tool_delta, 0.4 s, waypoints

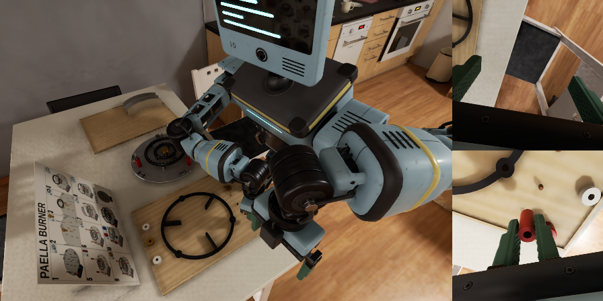R 77 745 453, 0 100 -1, 38 1 93, 19. L 94 462 206, 0 100 0, 62 0 -79, 110. Base. Camera 815, -1 70 72, 100 1 0

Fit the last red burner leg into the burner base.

R649552463500500500481 L500499500 B500500500
